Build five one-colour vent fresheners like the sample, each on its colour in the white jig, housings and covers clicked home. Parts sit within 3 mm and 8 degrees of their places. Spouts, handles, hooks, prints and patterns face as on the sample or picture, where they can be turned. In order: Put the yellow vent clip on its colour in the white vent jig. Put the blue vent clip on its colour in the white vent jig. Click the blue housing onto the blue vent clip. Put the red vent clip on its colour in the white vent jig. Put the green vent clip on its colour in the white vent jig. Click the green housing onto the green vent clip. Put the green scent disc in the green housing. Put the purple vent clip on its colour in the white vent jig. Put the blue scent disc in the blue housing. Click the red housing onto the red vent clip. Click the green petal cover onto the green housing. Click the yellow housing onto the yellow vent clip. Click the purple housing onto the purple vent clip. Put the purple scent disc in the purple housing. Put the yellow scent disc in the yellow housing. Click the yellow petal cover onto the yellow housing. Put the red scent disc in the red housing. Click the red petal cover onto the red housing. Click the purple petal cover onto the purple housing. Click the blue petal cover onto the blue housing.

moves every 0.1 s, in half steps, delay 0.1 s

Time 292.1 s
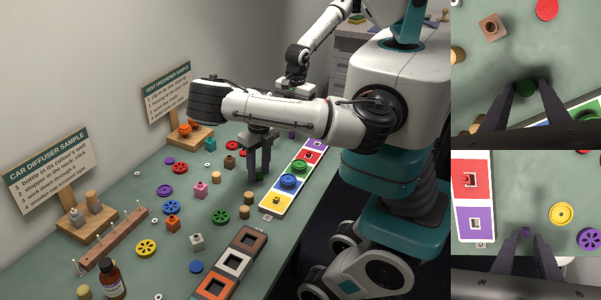C536 R550674524500600500423500564030e604574565 L516683470500600500577500564041e486584409

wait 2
L500500500500500500494
hold
L500494500
L503478499
L509460500
L528442502e508462502
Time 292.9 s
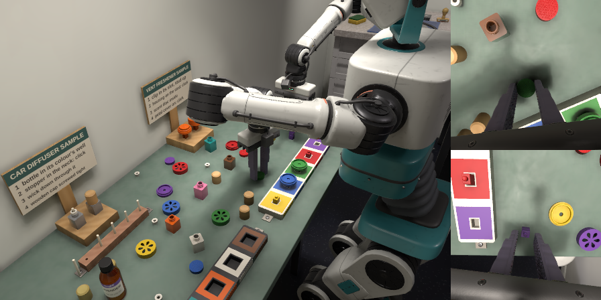C536 R550674524500600500423500564030e604574565 L516680470500600500577500564033e486582408

L554436503e512456517
L579450506e514466537
L594474506e517476559
L597490505
L590498506
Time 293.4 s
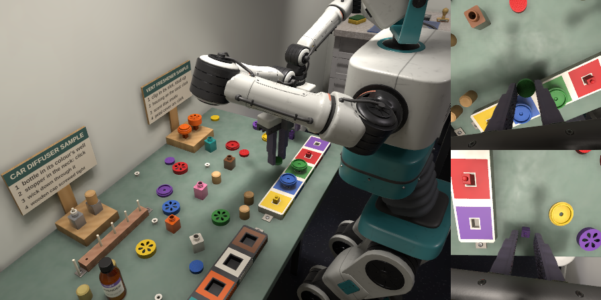C536 R550674524501600500423500564030e604574565 L532668471500600500577500564033e490574416

L565506503
L537510502
L517506501
hold
hold
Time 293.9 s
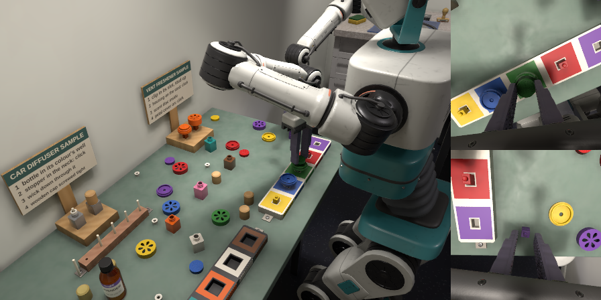C536 R550674524500600500423500564030e604574565 L547669472500600500577500564033e493573428

hold
R501516498 L499506502
R502530496500498500500 L498510504
R499532497e489510499 L498512504
R500524500499498502482e494508499 L499512502500500500511
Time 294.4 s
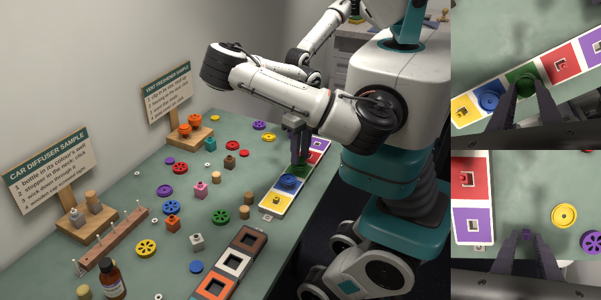C536 R550678523500600500422500563030e603576565 L547671472500600500577500564033e493574428

R500514500e496504498
Re498502499 L501504498
hold
R500500500
L500498500
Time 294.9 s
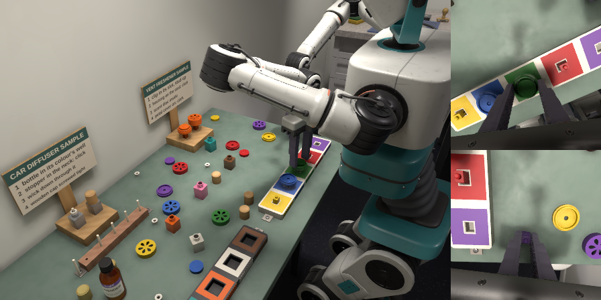C536 R550680523500600500422500562016e602577565 L547672472500600500577500564044e493575429

R500500500500500500494
R500500500500500500494
R500498500 L500494500
R500488500500510500500 L498480499
R503480499500520500500 L493470492500498500500
